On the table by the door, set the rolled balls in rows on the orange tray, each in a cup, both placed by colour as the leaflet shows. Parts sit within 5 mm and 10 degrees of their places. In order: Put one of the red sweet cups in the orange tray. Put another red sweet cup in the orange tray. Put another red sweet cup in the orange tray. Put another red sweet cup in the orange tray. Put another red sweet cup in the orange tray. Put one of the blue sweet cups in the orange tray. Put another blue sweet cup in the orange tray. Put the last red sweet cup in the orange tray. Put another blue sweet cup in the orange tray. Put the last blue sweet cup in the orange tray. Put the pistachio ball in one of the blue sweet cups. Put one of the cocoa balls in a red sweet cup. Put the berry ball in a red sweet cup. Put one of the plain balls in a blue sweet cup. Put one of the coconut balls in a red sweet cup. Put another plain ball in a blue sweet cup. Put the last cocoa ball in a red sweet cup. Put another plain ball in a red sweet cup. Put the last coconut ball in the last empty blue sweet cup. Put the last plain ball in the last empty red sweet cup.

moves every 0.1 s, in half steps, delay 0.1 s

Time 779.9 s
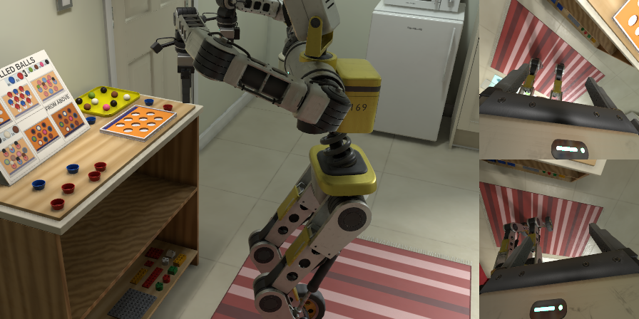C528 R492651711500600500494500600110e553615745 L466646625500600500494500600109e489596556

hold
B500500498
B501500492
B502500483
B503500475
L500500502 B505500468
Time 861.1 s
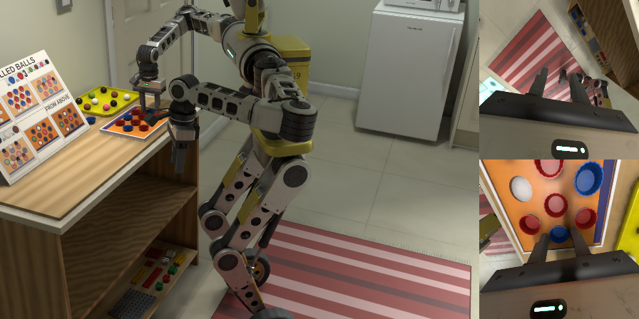C528 R424702717500600499403500525043e454630781 L465674565491600497470500595042e537626540

R496468498498506502500
R473458489494510503500
R447458480494512503504
R428472470492514503500
R418488465492516503500
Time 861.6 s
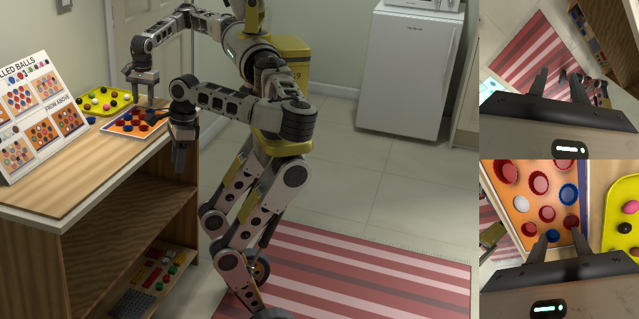C528 R416693714498600496405499533047e452629780 L465674565491600497470500595042e537626540

R414498466492514503500e455498459
R414500466493514505500e457496457
R413500464493516505500
R413500464493516505500
R414502466493514505500
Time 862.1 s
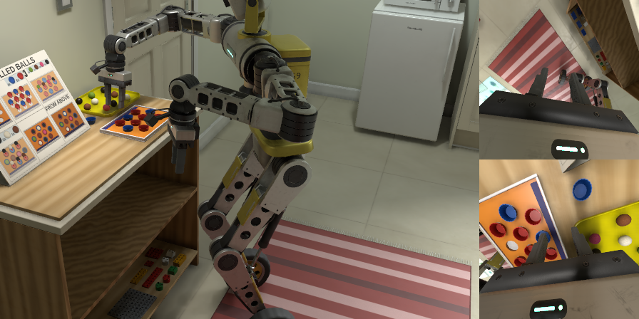C528 R392693704494599489411500546047e440629768 L465674565491600497470500595042e537626540

R416506467491514505500
R433518473493514505500
R451524479493514505500
R473522491496510504500
R492516499
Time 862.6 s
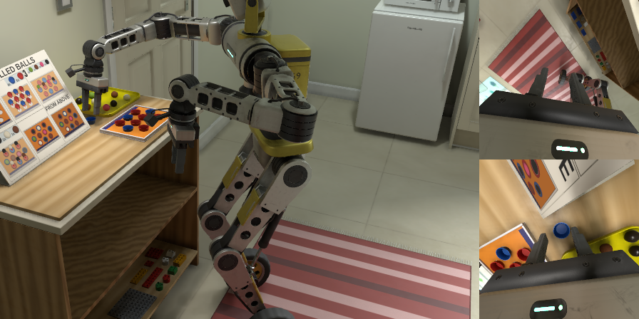C528 R374696696489598483418501558047e432632755 L465674565491600497470500595042e537626540

R500508500
hold
hold
R500518500e500502498
R500532500e497506494
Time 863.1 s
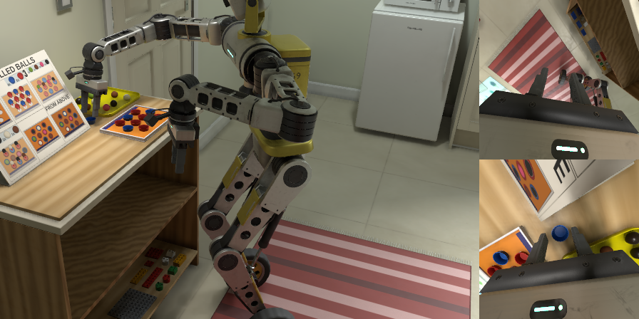C528 R373698696488598483419500558047e432633755 L465674565491600497470500595042e537626540

R500526500
R500512500
hold
hold
R500500500498500500485
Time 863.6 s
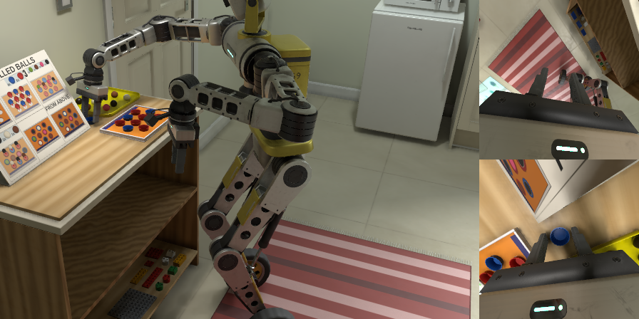C528 R373703696488598483419500558047e431635754 L465674565491600497470500595042e537626540

hold
R500500502500500500500
R500500500
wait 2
R500486500
R504470500500502500500
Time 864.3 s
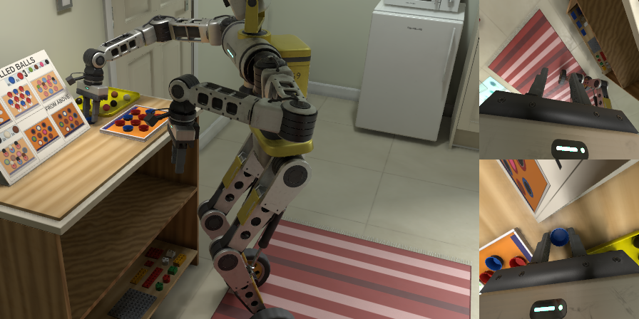C528 R373703696488598483419500558034e432635754 L465674565491600497470500595042e537626540

R518456500500506500500
R540452499500506500500
R564464499500508500500
R586482496500508500500
R594492495500508498500e527490539
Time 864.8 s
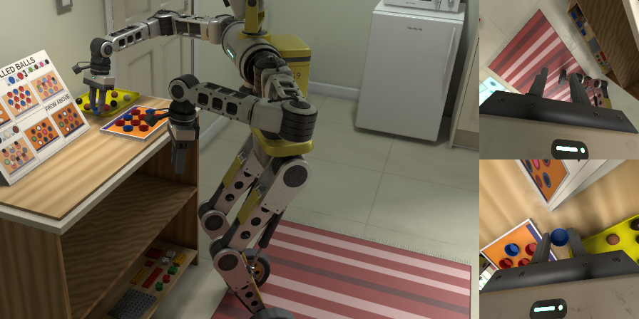C528 R382693696487598483422500562034e435630761 L465674565491600497470500595042e537626540

R596498495500508498500e526492535
R598502495500508500500e523498528
R598502495500508498500e521496524
R596504495500508498500
R594508493500508498500
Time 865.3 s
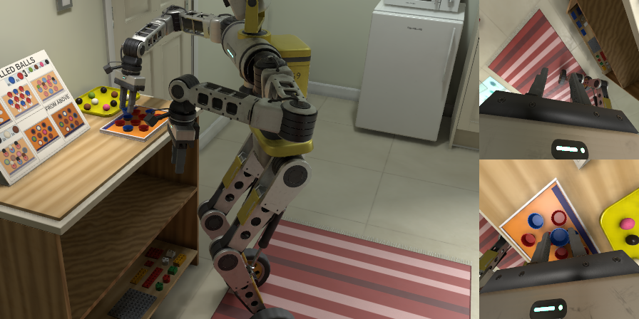C528 R409692695485598484427500568034e442629770 L465674565491600497470500595042e537626540

R578522495500508498500
R556536498500508500500
R530538499500506500500
R510532499
R500524500
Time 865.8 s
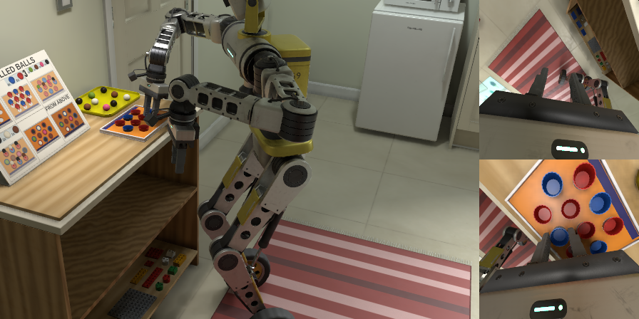C528 R427698694484598486432500573034e444632772 L465674565491600497470500595042e537626540

R500516500
R500508500
hold
hold
R500500500500500500508
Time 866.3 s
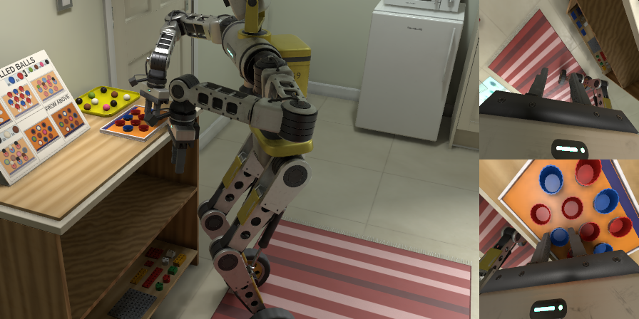C528 R427702694484598486432500573034e444634772 L465674565491600497470500595042e537626540

hold
hold
hold
R498490500500502498500
R498472500502504498500
R483460514502510498500
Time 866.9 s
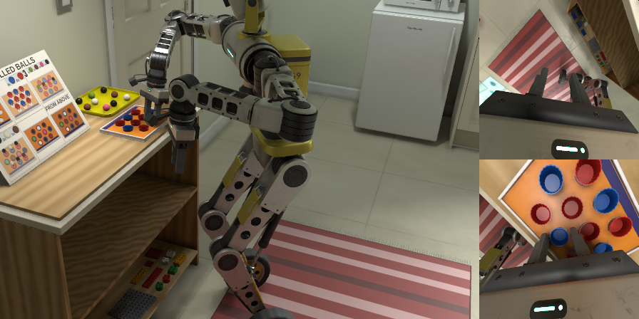C528 R427701694485598486433501574042e444633772 L465674565491600497470500595042e537626540

R460458537502514496500
R438468555503518494495
R427484565503520494500
R421496569503520494500
R420498572504520496500e509490509
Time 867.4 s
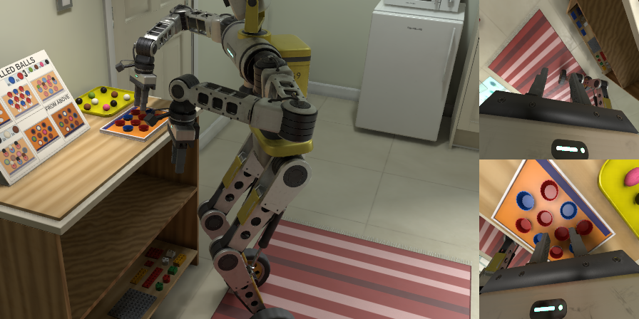C528 R415692705488599490444501583037e449629777 L465674565491600497470500595042e537626540

R420500572504518496500
R419500570501518494500
R421502569503520494500
R422502571504520496500
R422500571504520496500
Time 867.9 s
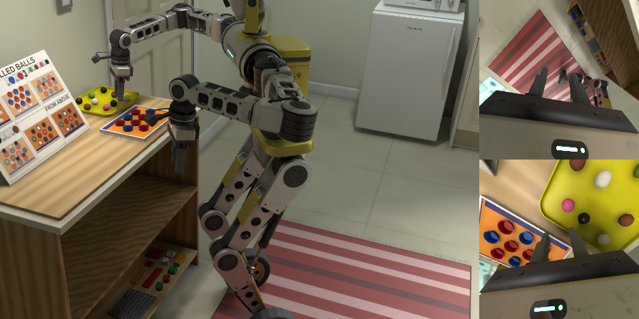C528 R392692725492600494460502592037e449628777 L465674565491600497470500595042e537626540

R421500569504520496500
R421500569504518496500
R420502572504518496500e454500451
R427508565506520495500e453500441
R439516551506520495500
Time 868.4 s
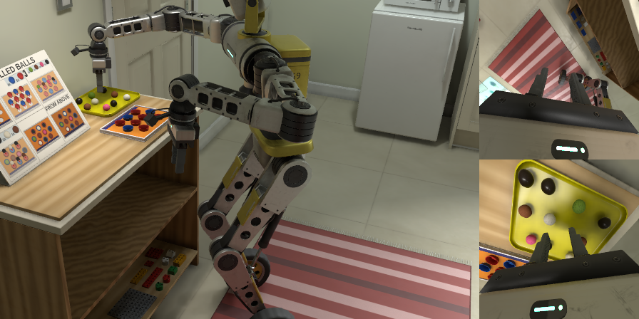C528 R370693744497600497478502597037e440629768 L465674565491600497470500595042e537626540

R461520533504514496500
R483518512
R496514502502502502500
hold
hold
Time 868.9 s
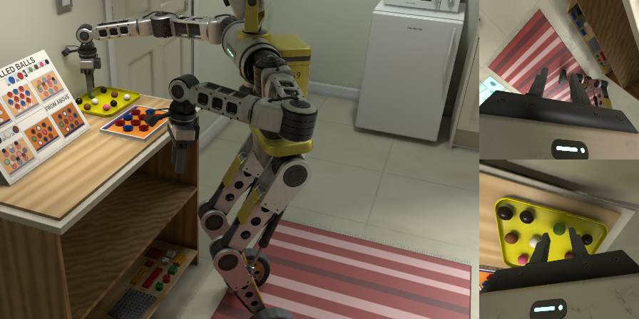C528 R361697752500600499488501599037e433632756 L465674565491600497470500595042e537626540

hold
R500516500
R500530500
R500526498
R500512500
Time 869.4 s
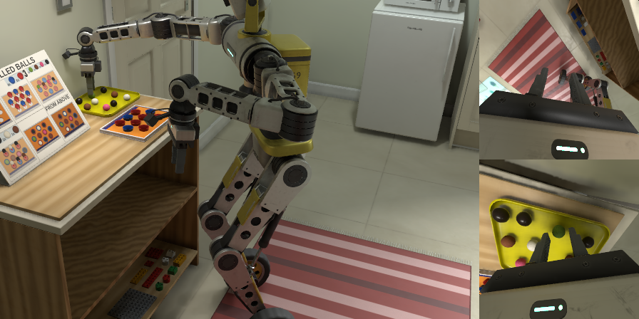C528 R361700752500600500488500599037e433633756 L465674565491600497470500595042e537626540

hold
R500502500
R500500500500500500484
R500500500
hold
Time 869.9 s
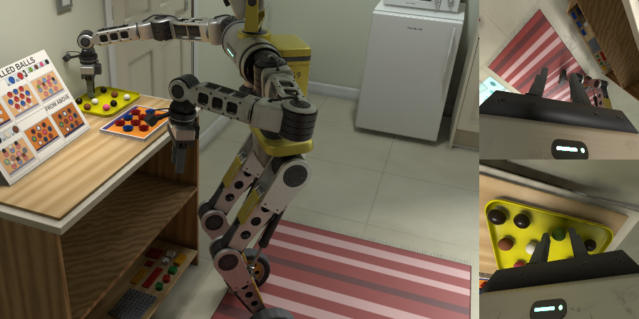C528 R361702752500600500488500599030e432634756 L465674565491600497470500595042e537626540

hold
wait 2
R502486500
R504470498
R521458488
R543456475
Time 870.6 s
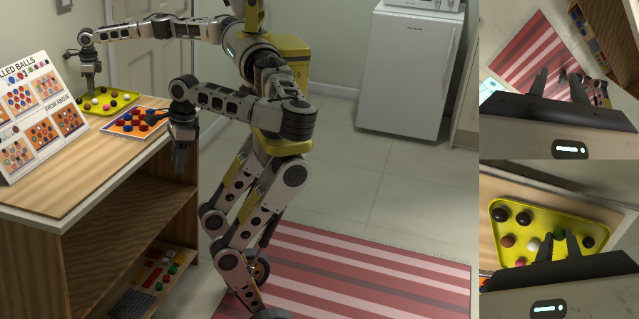C528 R362699752499600500488500599024e433633757 L465674565491600497470500595042e537626540

R568470464
R585486454e547482563
R589496450
R591500447
R591500449
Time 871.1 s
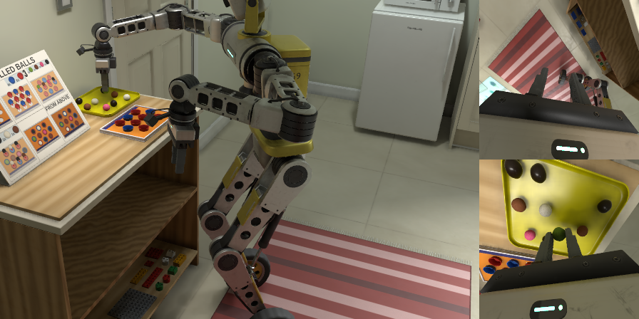C528 R380692741499600500488500599024e445628773 L465674565491600497470500595042e537626540

R593500449
R591502449
R591502447
R591502447
R589504452
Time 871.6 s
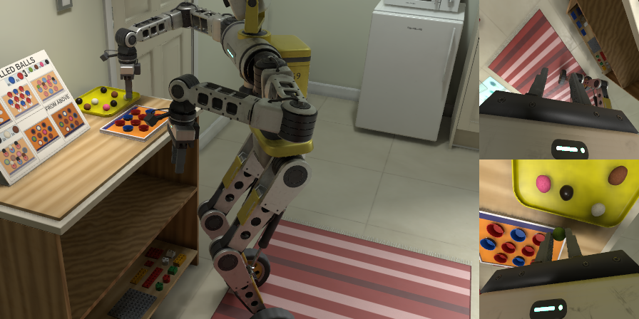C528 R405692727499600500488500599024e453628781 L465674565491600497470500595042e537626540

R578516457
R562526465
R536532480
R511530493e493502495
R502524500
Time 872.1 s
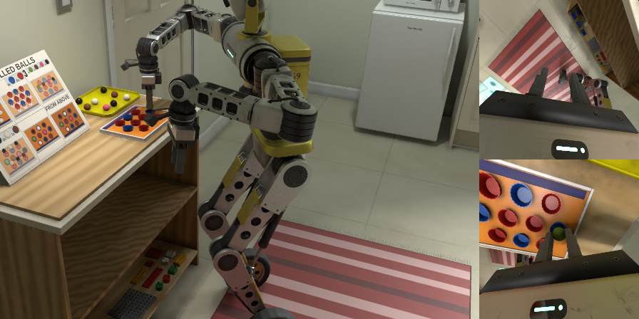C528 R424697717499600500488500599024e454630781 L465674565491600497470500595042e537626540

R498514500
R500508500
hold
R500500500
hold
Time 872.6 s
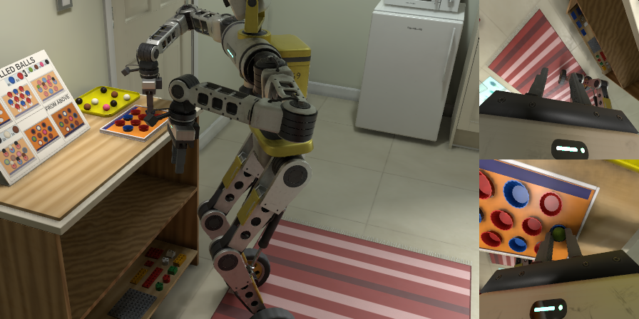C528 R424701717500600500488500599024e454630781 L465674565491600497470500595042e537626540

R500500500500500500510
hold
R500496500
R498484500
R494470505
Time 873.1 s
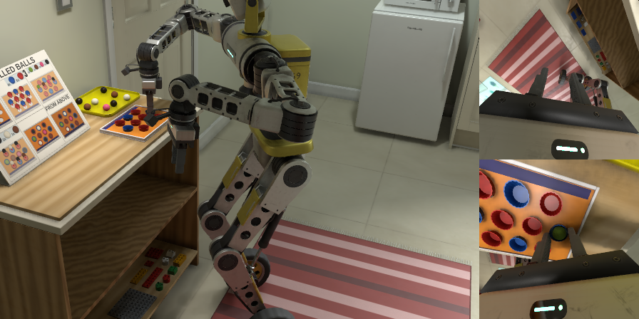C528 R424700717500600500488500599034e454630781 L465674565491600497470500595042e537626540

R475466525
R453472546500500500504
R440484559
R435494564
R433498566
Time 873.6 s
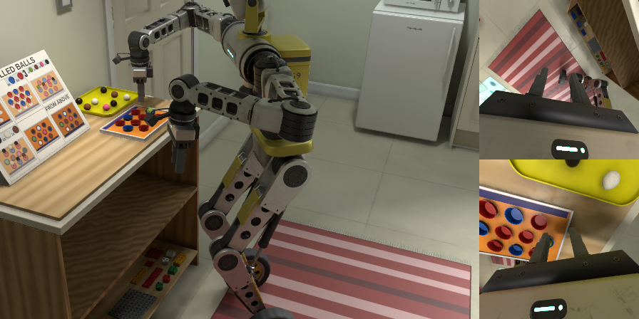C528 R413693728500600500488500599038e457628783 L465674565491600497470500595042e537626540

R433500566
R433500566
R433500564
R433502564e478496486
R435504564e474496483
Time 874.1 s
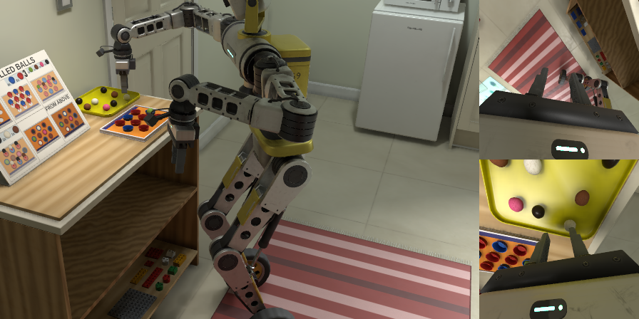C528 R394693746500600499488501599038e456628783 L465674565491600497470500595042e537626540

R444508553
R458514539
R476516523
R491514507
hold
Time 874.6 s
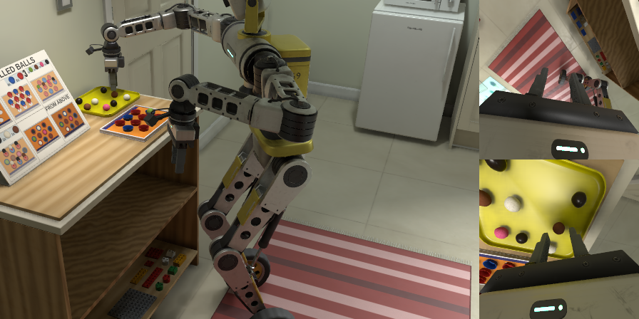C528 R383696757500600499488500599038e451629779 L465674565491600497470500595042e537626540

hold
hold
R500500500
R500504500
R500518498
R500528498
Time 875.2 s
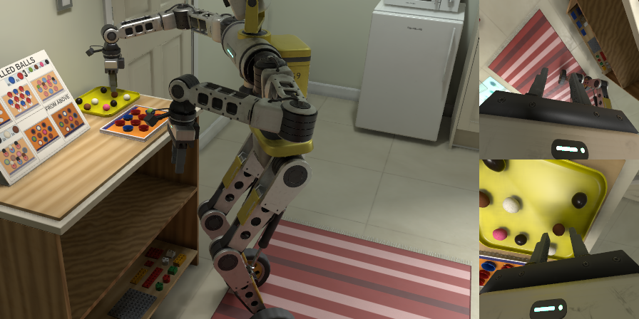C528 R382697757499600500488500599038e450629778 L465674565491600497470500595042e537626540

R500524500
R500514500
hold
hold
R500500500500500500483
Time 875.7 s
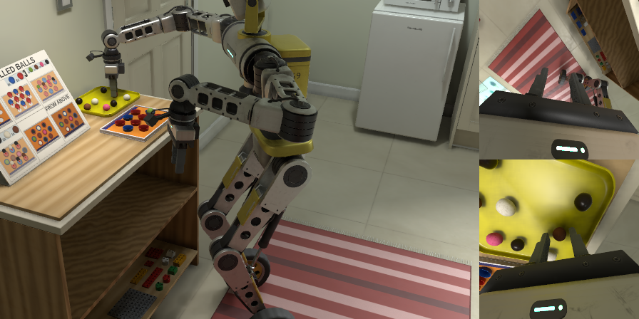C528 R382702756500600500488500599038e450631778 L465674565491600497470500595042e537626540

hold
hold
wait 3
R502484500
R504468496
R516458478
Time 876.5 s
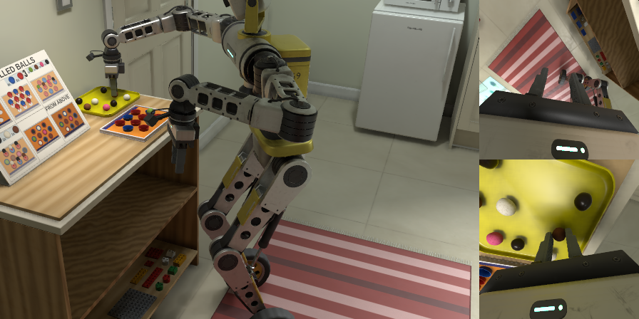C528 R383701756500600500488500599025e450630778 L465674565491600497470500595042e537626540

R531458456
R547470434
R557488419
R563496412e500494502
R562500410e494492497
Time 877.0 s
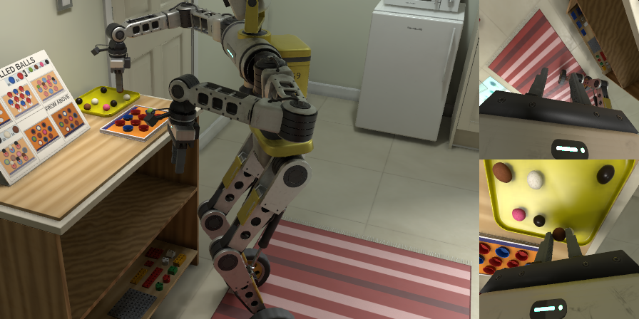C528 R392692743499600500488500599025e453628781 L465674565491600497470500595042e537626540

R562500410
R563502412
R563502412
R561504415
R554514423
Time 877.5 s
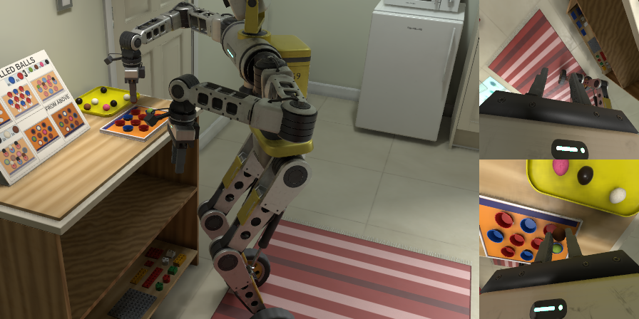C528 R410692718499600500488500599025e450628778 L465674565491600497470500595042e537626540

R543524439
R524530465
R507530489e491504489
R500524500
R498516500
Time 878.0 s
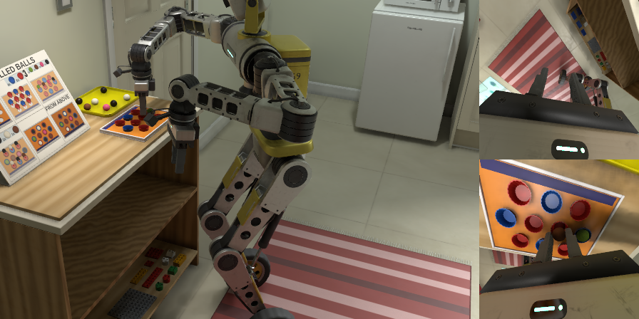C528 R419698705500600500488500599025e443630772 L465674565491600497470500595042e537626540

hold
R500502500
hold
hold
R500500502500500500510
R500500502500500500509
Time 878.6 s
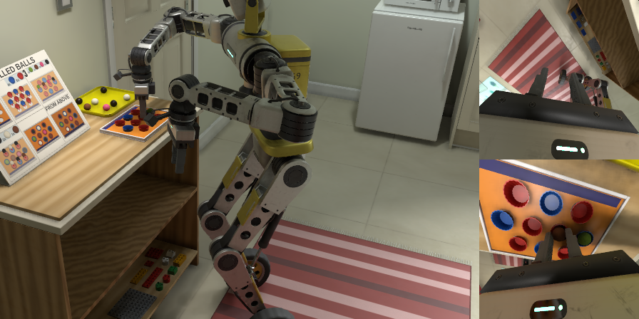C528 R419701705500600500488500599025e443631771 L465674565491600497470500595042e537626540

R500500500
hold
R498490500
R496474502
R477466513500496500500
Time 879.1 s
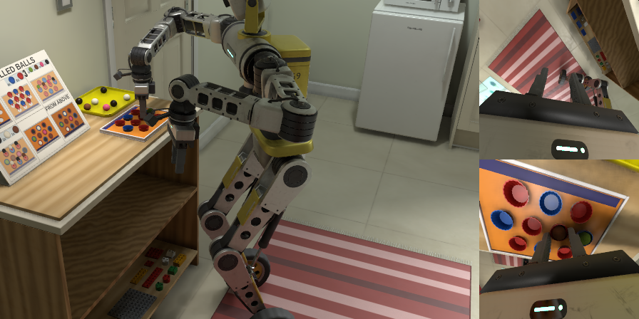C528 R419700705500600500488500599034e443630772 L465674565491600497470500595042e537626540

R445472528500492500500
R420482541500490498504
R409492547500490500500
R407498549500492500500
R407502549500492500500
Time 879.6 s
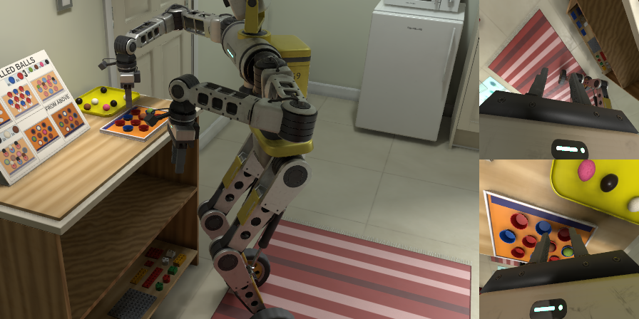C528 R403694713500600500482500598038e444628772 L465674565491600497470500595042e537626540

R414504544500490502500
R430508536502490502500e481498478
R452512524502492502500
R479516510
R494514503
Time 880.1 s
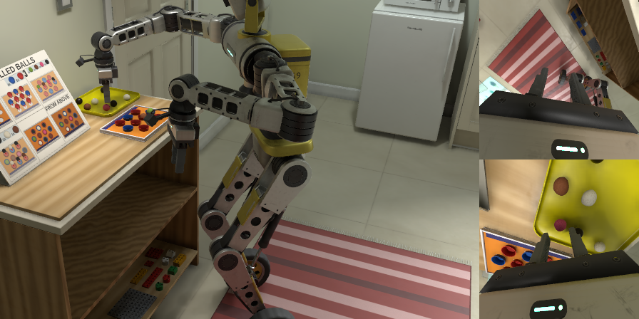C528 R382695724500600500473500596038e439629767 L465674565491600497470500595042e537626540

hold
R500500500500500500500
R502500500
hold
R500508498
R500524498
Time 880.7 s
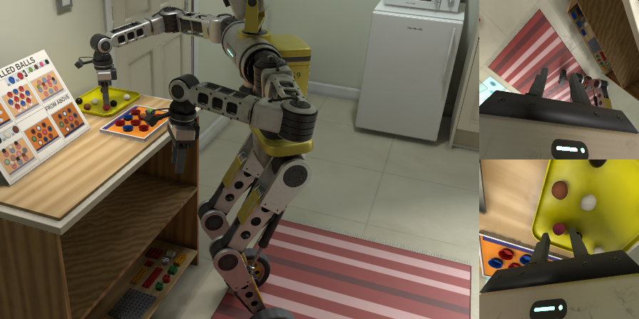C528 R382697724500600500473500596038e439630767 L465674565491600497470500595042e537626540

R500528500
R500518500
R500508500
hold
hold
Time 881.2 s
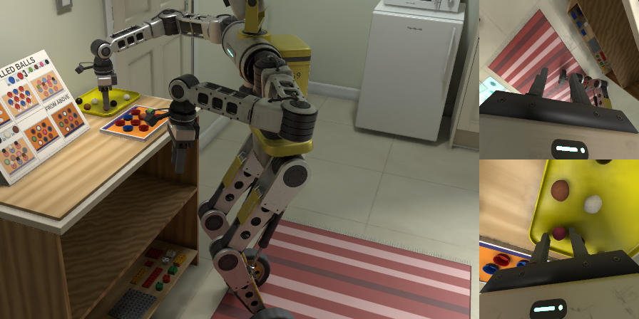C528 R382702724500600500473500596038e439631766 L465674565491600497470500595042e537626540

R500500500500500500484
hold
hold
hold
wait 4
R500486500
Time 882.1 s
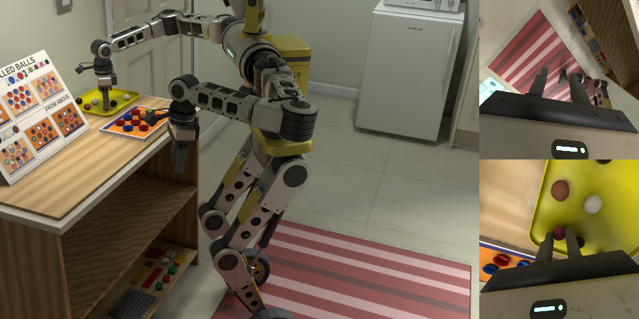C528 R382702724500600500473500596024e439632766 L465674565491600497470500595042e537626540

R504472496
R518460484
R535458468
R551470452
R563486438e500488502
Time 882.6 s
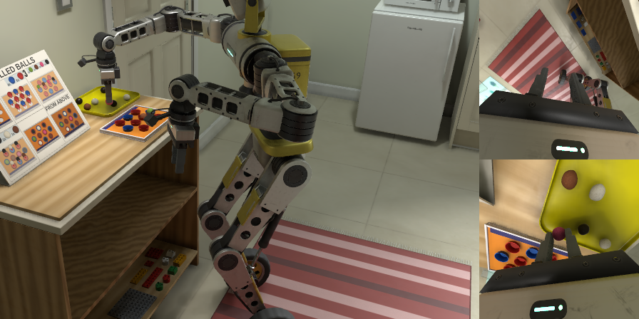C528 R387693719500600500473500596024e440629768 L465674565491600497470500595042e537626540

R569494434
R571500432
R571502434
R569504436
R560514443
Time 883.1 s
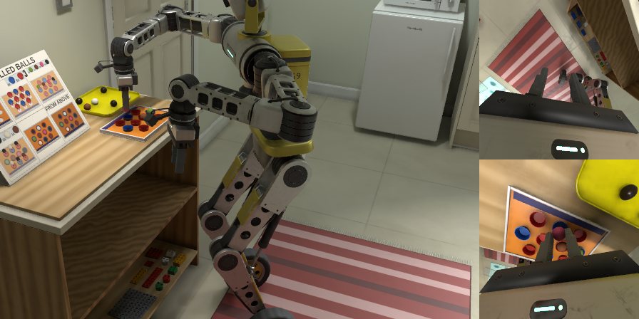C528 R407692701500600500473500596024e438628766 L465674565491600497470500595042e537626540

R547526454
R525532475
R507530493
R500522500e500504500
R500514500e500500500
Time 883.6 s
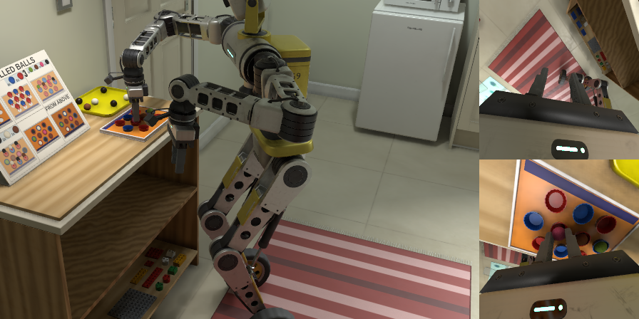C528 R415699693500600500473500596024e435631761 L465674565491600497470500595042e537626540

R500508500e500502500
hold
hold
hold
R500500500500500500510
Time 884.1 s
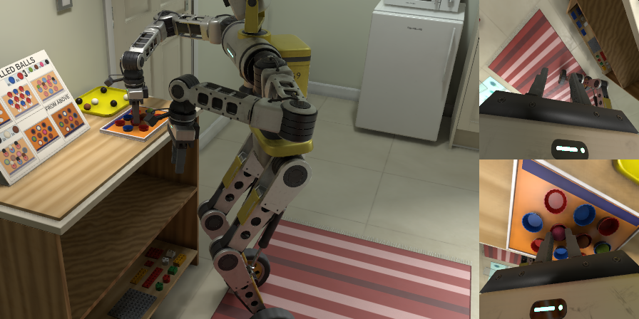C528 R415701693500600500473500596024e435632761 L465674565491600497470500595042e537626540

hold
hold
hold
R500498500
R498482500
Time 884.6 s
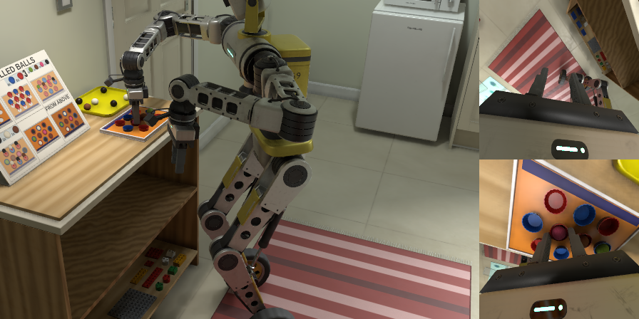C528 R415701693500600500473500596034e435632761 L465674565491600497470500595042e537626540

R492466503498498502500
R466462518498494504500
R435468534499492506504
R418482541497490506500
R413492546497490506500
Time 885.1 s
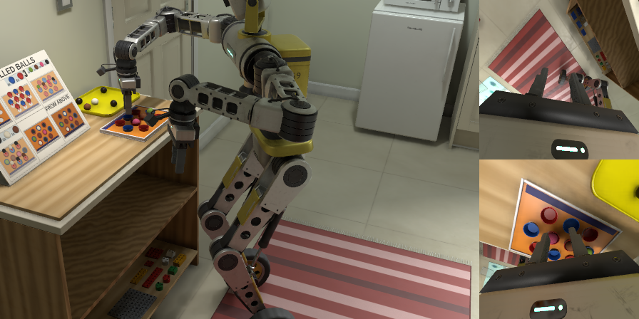C528 R405693698496600498469500595038e437629763 L465674565491600497470500595042e537626540

R411498548497492508500e505494507
R409500547497492508500e500494500
R409500547497490508500
R409502547499490508500
R409502547499492508500
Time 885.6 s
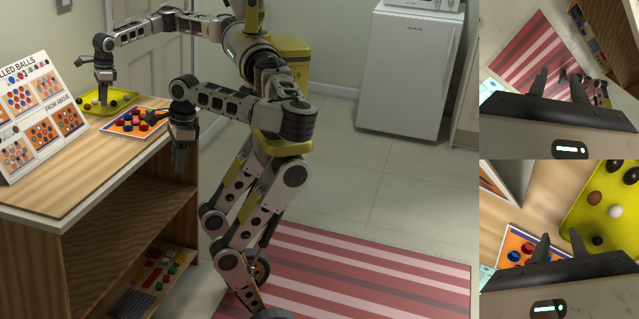C528 R380692711490599494460501592038e437628764 L465674565491600497470500595042e537626540

R411500546497492508500
R408500545497490508500
R412504544499490506500
R426512537499490506500
R441516529497492508500
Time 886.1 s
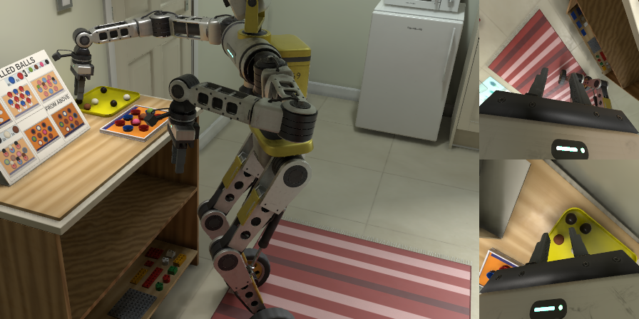C528 R355693724485598491452501588038e432631755 L465674565491600497470500595042e537626540

R467518514
R490516503
hold
hold
hold
